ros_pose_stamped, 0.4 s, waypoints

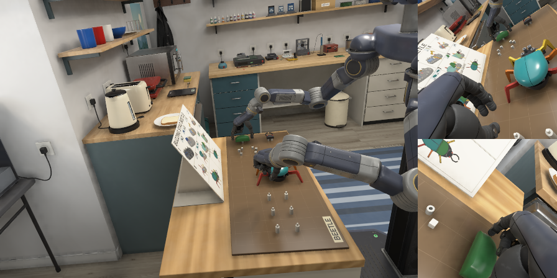R 593 -324 854, 0 0 -100, 100 0 0, 57, tips 15 -3 124, 15 96 125, 6 44 74, -10 40 66, -21 39 60. L 530 177 941, 9 -24 -97, -33 91 -26, 16, tips 15 -31 124, 23 -62 125, 6 -62 125, -10 -40 66, -21 -39 60. Base. Camera 643 1006 1480, 8 -90 -42, -99 -4 -12
right_pose: {position: {x: 0.5932, y: -0.3241, z: 0.8543}, orientation: {x: 0.707, y: 0.707, z: 0.000, w: 0.001}}
right_gripper: {position: 0.0574}
right_thumb: {thumb_x: 0.0153, thumb_y: -0.0027, thumb_z: 0.1241}
right_index: {index_x: 0.0155, index_y: 0.0957, index_z: 0.1255}
right_middle: {middle_x: 0.0060, middle_y: 0.0436, middle_z: 0.0738}
right_ring: {ring_x: -0.0099, ring_y: 0.0398, ring_z: 0.0658}
right_little: {little_x: -0.0208, little_y: 0.0390, little_z: 0.0596}
left_pose: {position: {x: 0.5296, y: 0.1765, z: 0.9410}, orientation: {x: -0.174, y: 0.976, z: -0.129, w: 0.024}}
left_gripper: {position: 0.0161}
left_thumb: {thumb_x: 0.0152, thumb_y: -0.0310, thumb_z: 0.1244}
left_index: {index_x: 0.0235, index_y: -0.0622, index_z: 0.1252}
left_middle: {middle_x: 0.0062, middle_y: -0.0621, middle_z: 0.1250}
left_ring: {ring_x: -0.0096, ring_y: -0.0405, ring_z: 0.0664}
left_little: {little_x: -0.0214, little_y: -0.0389, little_z: 0.0595}
base: {forward: 0.0000, left: 0.0000, turn_left: 0.000}

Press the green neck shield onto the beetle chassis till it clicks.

right_pose: {position: {x: 0.5933, y: -0.3240, z: 0.8547}, orientation: {x: 0.705, y: 0.710, z: 0.001, w: 0.002}}
right_gripper: {position: 0.0307}
right_thumb: {thumb_x: 0.0154, thumb_y: 0.0133, thumb_z: 0.1241}
right_index: {index_x: 0.0155, index_y: 0.0797, index_z: 0.1254}
right_middle: {middle_x: 0.0060, middle_y: 0.0436, middle_z: 0.0739}
right_little: {little_x: -0.0212, little_y: 0.0392, little_z: 0.0589}
left_pose: {position: {x: 0.5304, y: 0.1773, z: 0.9403}, orientation: {x: -0.177, y: 0.976, z: -0.127, w: 0.027}}
left_gripper: {position: 0.0166}
left_thumb: {thumb_x: 0.0153, thumb_y: -0.0309, thumb_z: 0.1238}
left_index: {index_x: 0.0235, index_y: -0.0621, index_z: 0.1252}
left_middle: {middle_x: 0.0060, middle_y: -0.0629, middle_z: 0.1256}
left_ring: {ring_x: -0.0096, ring_y: -0.0406, ring_z: 0.0664}
left_little: {little_x: -0.0207, little_y: -0.0386, little_z: 0.0597}
